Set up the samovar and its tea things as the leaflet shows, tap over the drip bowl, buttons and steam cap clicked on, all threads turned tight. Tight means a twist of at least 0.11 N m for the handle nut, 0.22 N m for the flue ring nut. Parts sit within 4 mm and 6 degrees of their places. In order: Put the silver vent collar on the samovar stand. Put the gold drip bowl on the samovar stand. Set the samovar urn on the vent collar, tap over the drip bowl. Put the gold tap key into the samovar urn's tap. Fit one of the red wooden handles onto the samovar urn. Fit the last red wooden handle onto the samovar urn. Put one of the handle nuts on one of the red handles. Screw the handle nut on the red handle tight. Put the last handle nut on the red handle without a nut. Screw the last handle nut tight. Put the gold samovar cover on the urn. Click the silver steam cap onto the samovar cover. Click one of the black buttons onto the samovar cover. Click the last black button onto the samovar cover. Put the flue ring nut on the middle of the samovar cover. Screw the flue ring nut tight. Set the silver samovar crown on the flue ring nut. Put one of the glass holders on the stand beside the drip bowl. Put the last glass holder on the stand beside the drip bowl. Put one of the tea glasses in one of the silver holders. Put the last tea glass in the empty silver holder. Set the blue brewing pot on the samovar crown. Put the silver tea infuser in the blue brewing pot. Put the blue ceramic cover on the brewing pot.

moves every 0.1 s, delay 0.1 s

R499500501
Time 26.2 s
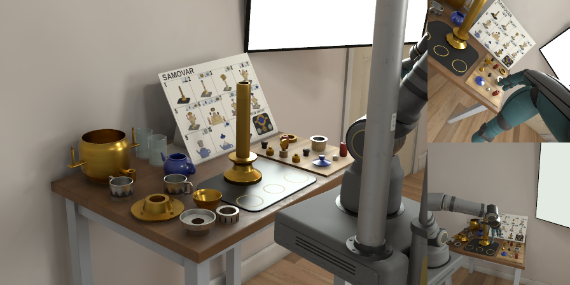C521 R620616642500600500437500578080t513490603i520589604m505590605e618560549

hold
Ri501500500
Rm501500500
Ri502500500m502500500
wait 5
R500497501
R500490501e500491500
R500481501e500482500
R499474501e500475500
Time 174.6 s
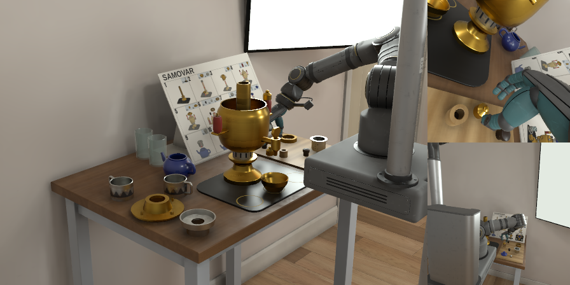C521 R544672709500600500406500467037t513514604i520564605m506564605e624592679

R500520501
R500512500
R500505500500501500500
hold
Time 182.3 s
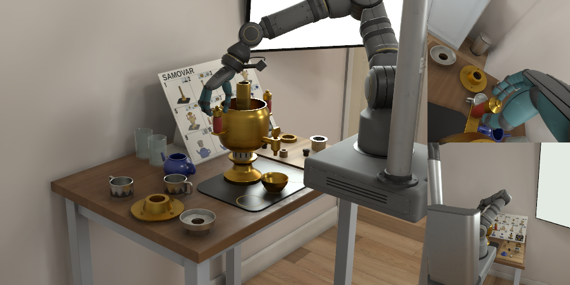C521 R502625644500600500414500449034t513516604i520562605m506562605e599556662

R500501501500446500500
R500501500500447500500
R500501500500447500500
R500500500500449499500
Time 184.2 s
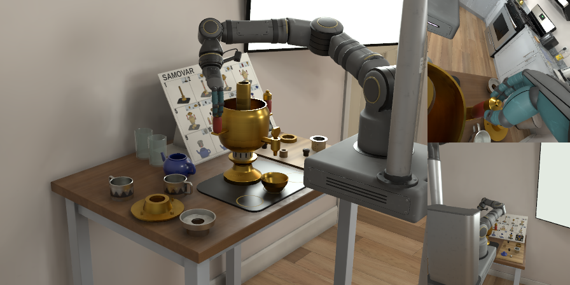C521 R502626644500600500505500400018t513523604i520554605m505554605e576582670

R500499500500540500500t500509498m500495499e536479508
R501499500500553500500i499495499m500496499
R501499500500557500500t501510497
R501499500499557501500t502512497i499494499m500495499
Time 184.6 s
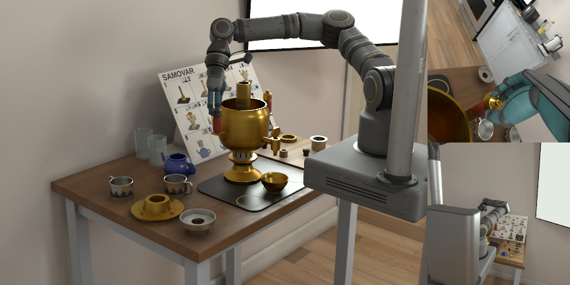C521 R502626644500600501457501410018t512523604i520554605m505553605e590572672

R501499500499558501500t502513496i499493498m500495498
R501499500499558501500t502515496i499492498m500494498
R500500500500557500500
R500500500500555500500t503515496
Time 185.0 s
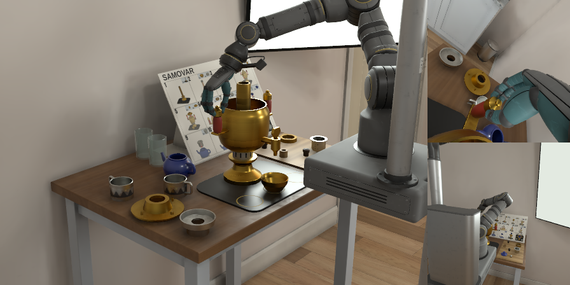C521 R502626644500600500407500462017t511524604i520554605m505553605e599552657

R500500500500553500500
R500499500501538501500
R500497501501520501500
hold
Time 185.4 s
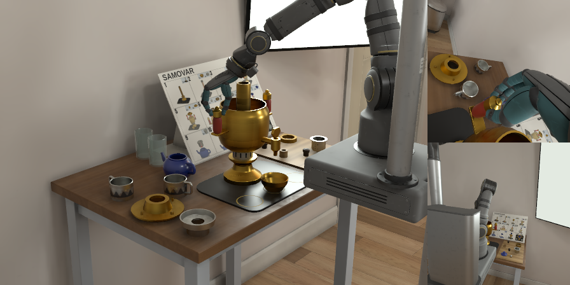C521 R502626644500600500402500519016t511524604i520554605m505553605e596540632

hold
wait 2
Rt503512497i499493498m500495498
Rt501505499i499497499m500498499
Rt500499500i500501500m500501500
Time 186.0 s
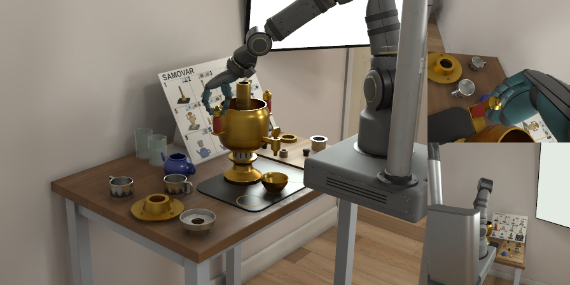C521 R502626644500600500402500521019t511523604i520555605m505554605e596540632

Rt500499500
Rt500499500i500502500m500502500
Rt500499500i500503500m500502500
Rt501496500i500505500m500505500
Rt501493500i500506500m500508500
Rt502494500
Rt501497500
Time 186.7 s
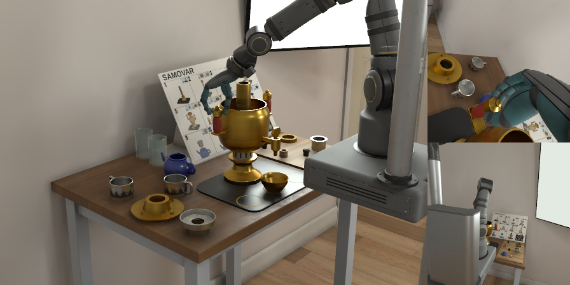C521 R502625644500600500402500521028t511519604i520560605m505558605e596540632

hold
hold
hold
R500500500500495500500
R500501500500487500500
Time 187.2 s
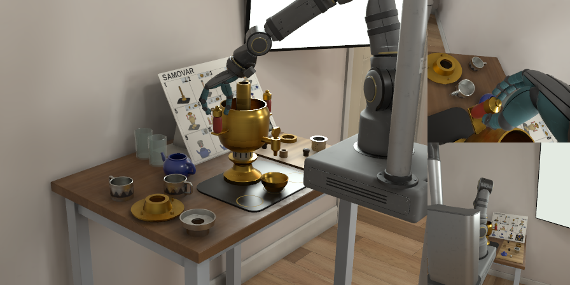C521 R502625644500600500402500521034t512516604i520562605m505563605e596540632

R500501500499473500500
R500500501499459500500
R500498502500450501500
R500498502500447501500
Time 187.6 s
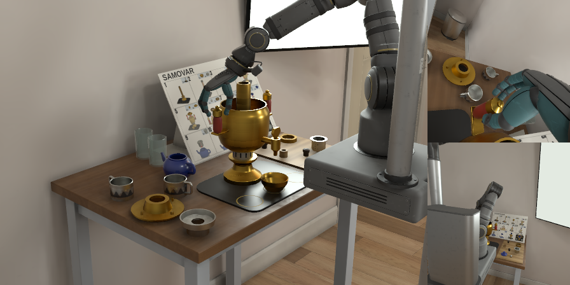C521 R502626644500600500403500475034t512516604i520562605m505563605e599550655

R500499502500446500500
R500500501500446500500
R500501501499446500500
R500500500499447500500
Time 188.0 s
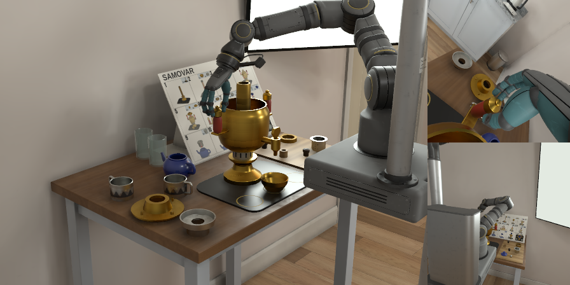C521 R502625644499600501434500425034t512516604i520562605m505563605e596567670

R500500500500447499500
R500500500501448499500
R500500499501461500500
R500500499500480500500
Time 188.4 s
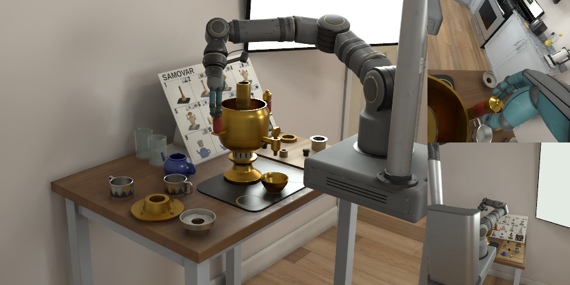C521 R502626644500600500499500400034t512516604i520562605m505563605e577582671

hold
Rt500503500i500498500m500498500
Rt500508500i500493500m500493500
Rt500512500i500489500m500488500
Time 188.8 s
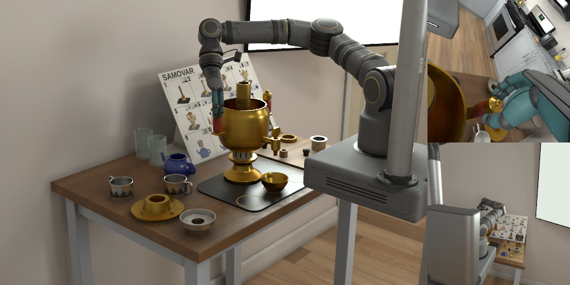C521 R502626644500600499505500400032t512517604i520561605m505562605e576582671

Rt501505499i500498499m500498499
Rt501509498i499497499m500497499
Rt502514495i499495498m500497497
R500499500500501500500t501515496m500495498
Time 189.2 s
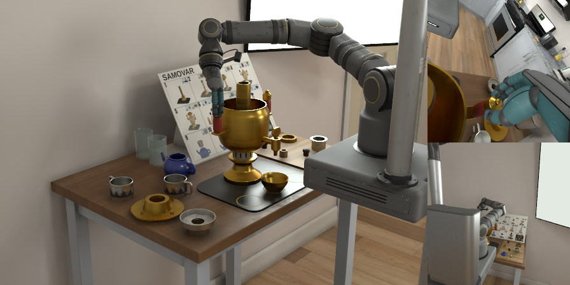C521 R502626644500600500504500400020t513524604i520556605m505556605e576582670

R500499500500516500500t501514496i499492498m500494498
R500499500500536500500
R501498500500551500500i498491498
R501498500500556500500t501510498i499493499m500498500
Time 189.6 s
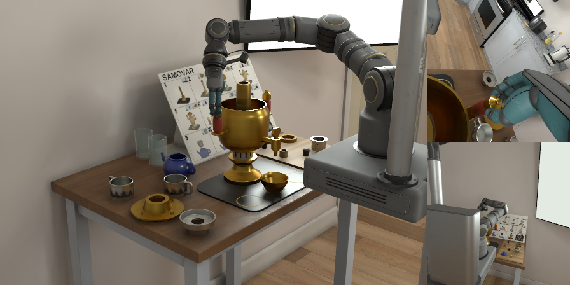C521 R501626644500600500477500403017t512525604i520556605m505553604e580580672

R501499500500557500500t502510497i499493498
R500499500500558501500t502512496i499493498m500497499
R500499500500558501500t503514496i499492498
R500499500500557501500i499493498e511434435
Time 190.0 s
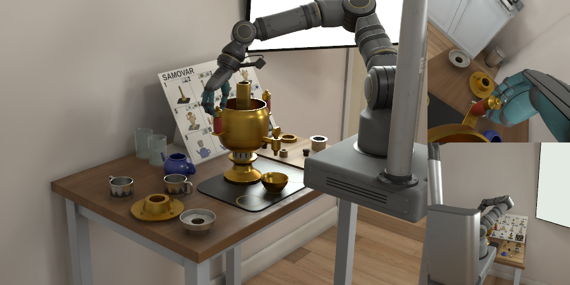C521 R502626644500600501418501443016t511525604i520555605m505553604e596566669

R500500499499556500500
R500500500500554500500t504515496
R499499500500542501500
R499497500
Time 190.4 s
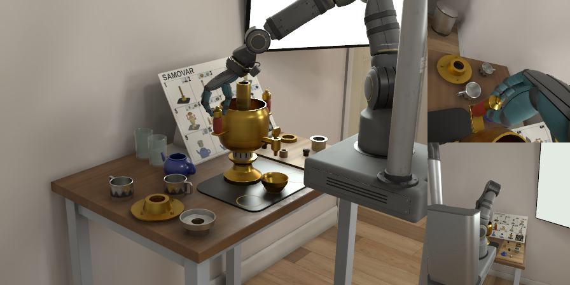C521 R502626644501600500400501509015t510526604i520555605m505553604e597544643

R499497501500508501500
R499498500t506514496
hold
hold
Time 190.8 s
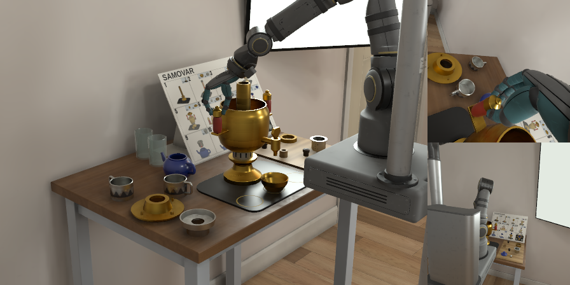C521 R502626645500600500402500522016t511526604i520555605m505553604e596540632

Rt505513496
Rt502506498i499496499m500498499
Rt499500500i500501500m500501500
Rt500499500
Rt500499500i500502500m500502500
R499499500t501498500i500502500m500502500
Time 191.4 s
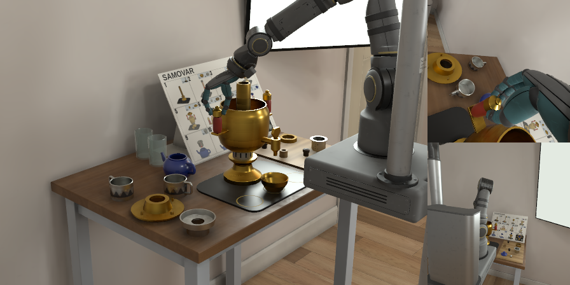C521 R502626644500600500402500522019t510524604i520556605m505554604e596540632

Rt501497500i500504500m500504500
Rt502493500i500506500m500507500
Rt503492500i500504500m500506501
Rt502495500
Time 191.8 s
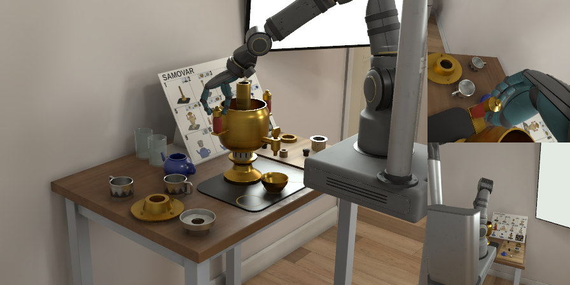C521 R502626644500600500402500522029t511519604i520561605m505560604e596540632

Rt501499500
R500500501500496500500
R501500500500489500500
R501501501500476500500
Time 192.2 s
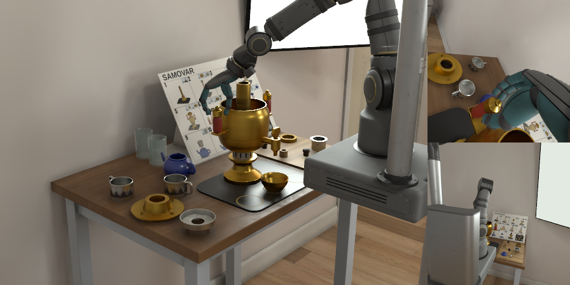C521 R502626644500600500402500520033t513516604i520562605m505562605e596540633

R500500501500462500500
R499499502500451500500
R500498502500447501500
R500499502499446501500
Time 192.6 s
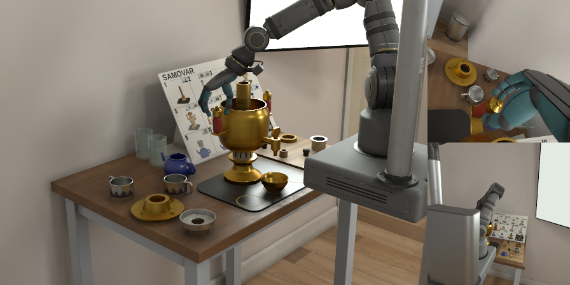C521 R502626644501600501402501479033t513516604i520562605m505562605e599549653

R500500501499446500500
R500501500500446499500
R500501500500446500500
R500500500500447500500
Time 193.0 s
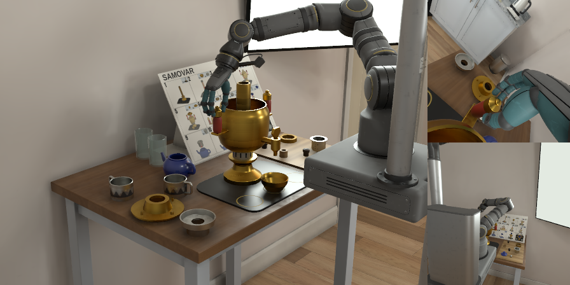C521 R502626644500600500445500417033t513516604i520562605m505562605e590575674

R500500500500447500500
R500500500500458499500
R500500499500476499500
hold
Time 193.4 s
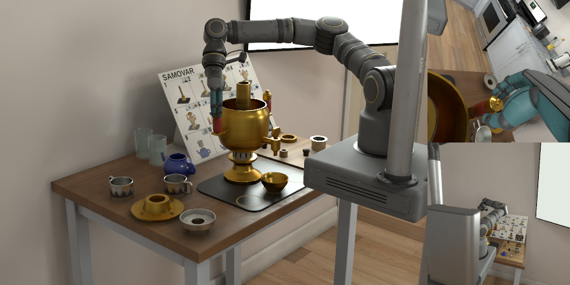C521 R502626644500600499502499400033t513516604i520562605m505562605e576583671

Rt500501500
Rt500506500i500494500m500494500
Rt500512500i500489500m500489500
Rt500504500i499499500m500498500
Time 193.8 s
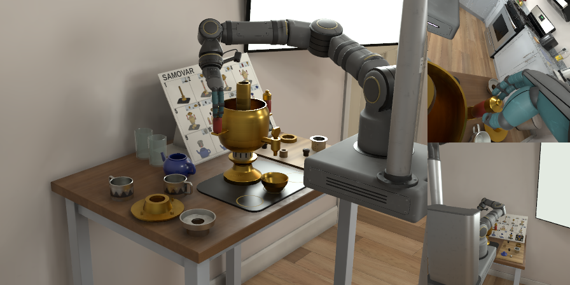C521 R502626644500600499505499400028t513519604i520559605m505560605e575583671

Rt501509498i499496499m500496498
Rt500503499m500498499
Rt501509498i499493499m500494499
Rt501514496i499491498m500492498
Rt501515495
R500499501501513500500t501516495m499492497
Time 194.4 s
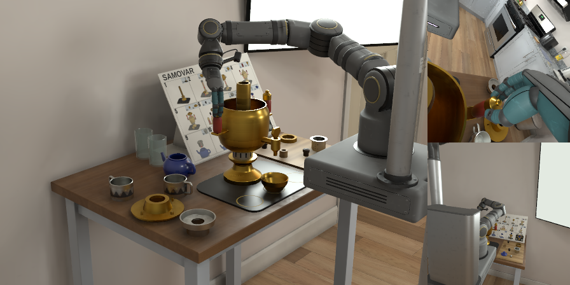C521 R502626644500600500505500400018t513524604i520554605m506554605e575583671

R500499501501532500500
R501499501500549500500i499492498
R501499500500556501500
R501499500499558501500
